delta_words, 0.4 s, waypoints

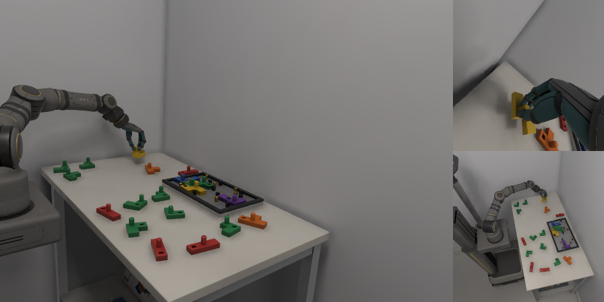R -345 372 1412, 7 100 4, 87 -8 48, 6, tips 13 31 105, 20 49 106, 5 50 106. Base. Camera 435, 2 25 97, 100 -7 0

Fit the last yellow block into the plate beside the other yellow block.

R right 62 up 33 near 63 ccw 13 close 6t500507498i499496499m500496499 B500500500
